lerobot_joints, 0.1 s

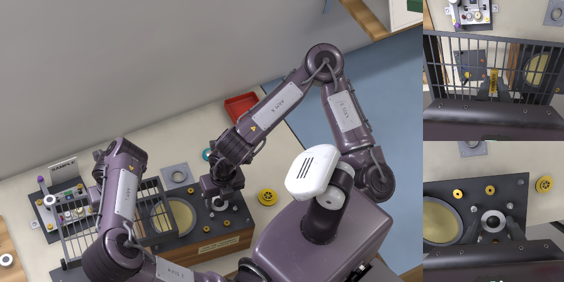R joints 120 21 -113 121 -66 18 32, 368 -45 162, -1 0 -100, -41 -91 1, 51. L joints 139 36 -134 105 -69 33 -54, 485 216 245, 0 0 -100, -41 -91 0, 14. Torso joints 817. Base. Camera -234 713 1802, 38 -44 -82, -69 -72 7
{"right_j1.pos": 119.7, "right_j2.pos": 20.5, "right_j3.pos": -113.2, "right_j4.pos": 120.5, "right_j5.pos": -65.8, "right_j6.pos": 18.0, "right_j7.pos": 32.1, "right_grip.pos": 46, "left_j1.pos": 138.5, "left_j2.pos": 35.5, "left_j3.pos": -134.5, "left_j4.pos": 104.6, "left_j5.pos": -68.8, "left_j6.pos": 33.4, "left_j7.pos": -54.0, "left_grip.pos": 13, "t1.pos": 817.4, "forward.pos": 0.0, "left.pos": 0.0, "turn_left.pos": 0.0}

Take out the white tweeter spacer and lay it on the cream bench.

{"right_j1.pos": 120.0, "right_j2.pos": 20.7, "right_j3.pos": -112.9, "right_j4.pos": 120.7, "right_j5.pos": -66.0, "right_j6.pos": 18.4, "right_j7.pos": 32.2, "right_grip.pos": 44, "left_j1.pos": 138.7, "left_j2.pos": 35.5, "left_j3.pos": -134.4, "left_j4.pos": 104.6, "left_j5.pos": -68.9, "left_j6.pos": 33.5, "left_j7.pos": -54.0, "left_grip.pos": 0, "t1.pos": 817.6, "forward.pos": 0.2, "left.pos": 0.1, "turn_left.pos": 0.0}
